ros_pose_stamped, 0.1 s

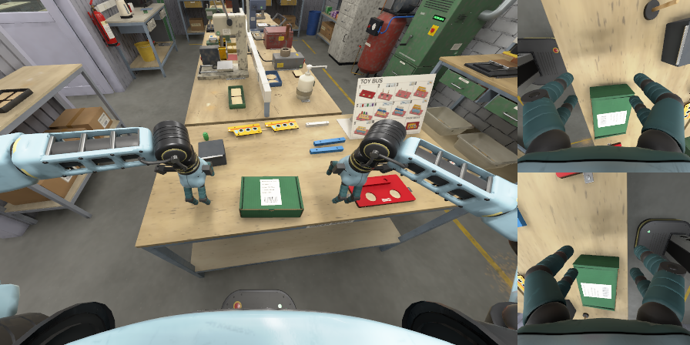R 433 -253 1039, 17 0 -99, -99 1 -17, 81, tips 19 -48 131, 19 49 131, -19 48 131, -19 -48 131. L 429 172 1041, 18 0 -98, 98 -1 18, 81, tips 19 48 131, 19 -49 131, -19 -48 131, -19 48 131. Base. Head 0 52. Camera 128 0 1494, 62 0 -79, 0 -100 0
right_pose: {position: {x: 0.4335, y: -0.2529, z: 1.0386}, orientation: {x: -0.702, y: 0.707, z: -0.059, w: 0.060}}
right_gripper: {position: 0.0807}
right_thumb: {thumb_x: 0.0189, thumb_y: -0.0484, thumb_z: 0.1314}
right_index: {index_x: 0.0186, index_y: 0.0485, index_z: 0.1309}
right_middle: {middle_x: -0.0186, middle_y: 0.0484, middle_z: 0.1310}
right_ring: {ring_x: -0.0186, ring_y: -0.0483, ring_z: 0.1309}
left_pose: {position: {x: 0.4286, y: 0.1716, z: 1.0414}, orientation: {x: 0.707, y: 0.702, z: 0.063, w: 0.065}}
left_gripper: {position: 0.0809}
left_thumb: {thumb_x: 0.0187, thumb_y: 0.0482, thumb_z: 0.1309}
left_index: {index_x: 0.0186, index_y: -0.0489, index_z: 0.1309}
left_middle: {middle_x: -0.0186, middle_y: -0.0484, middle_z: 0.1313}
left_ring: {ring_x: -0.0186, ring_y: 0.0480, ring_z: 0.1309}
base: {forward: 0.0000, left: 0.0000, turn_left: 0.000}
head: {pan: -0.002, tilt: 0.902}

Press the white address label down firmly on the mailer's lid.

right_pose: {position: {x: 0.4265, y: -0.2674, z: 1.0410}, orientation: {x: -0.702, y: 0.707, z: -0.062, w: 0.059}}
right_gripper: {position: 0.0808}
right_thumb: {thumb_x: 0.0189, thumb_y: -0.0486, thumb_z: 0.1313}
right_index: {index_x: 0.0186, index_y: 0.0489, index_z: 0.1309}
right_middle: {middle_x: -0.0186, middle_y: 0.0490, middle_z: 0.1313}
right_ring: {ring_x: -0.0186, ring_y: -0.0482, ring_z: 0.1312}
left_pose: {position: {x: 0.4293, y: 0.1730, z: 1.0412}, orientation: {x: 0.708, y: 0.701, z: 0.062, w: 0.061}}
left_gripper: {position: 0.0807}
left_thumb: {thumb_x: 0.0187, thumb_y: 0.0484, thumb_z: 0.1309}
left_index: {index_x: 0.0186, index_y: -0.0487, index_z: 0.1306}
left_middle: {middle_x: -0.0186, middle_y: -0.0488, middle_z: 0.1312}
left_ring: {ring_x: -0.0186, ring_y: 0.0483, ring_z: 0.1306}
base: {forward: 0.0000, left: -0.0001, turn_left: 0.001}
head: {pan: -0.003, tilt: 0.902}
